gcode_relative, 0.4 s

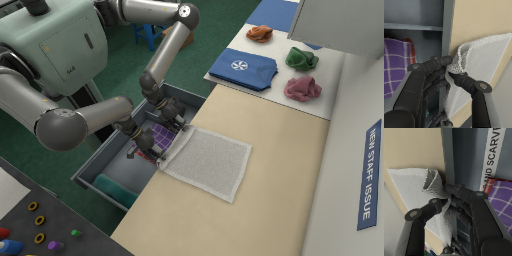R 478 -72 794, 62 3 -79, -79 2 -62, 3, tips 0 -9 144, 23 1 143, 0 11 147, -23 3 143. L 480 102 793, 61 -1 -79, 79 1 61, 3, tips 0 9 143, 23 -1 143, 0 -11 146, -23 -2 143. Base. Camera 832 -359 1592, -32 49 -81, 87 49 -4

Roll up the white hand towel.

T1 G91 G1 X0.5 Y0.1 Z5.2 A-0.2 B-1.0 C0.0 S0.0
T2 G91 G1 X-0.2 Y0.0 Z5.6 A-0.1 B-1.0 C0.0 S0.0
T2 M100 (thumb) 0.0 -1.4 0.0
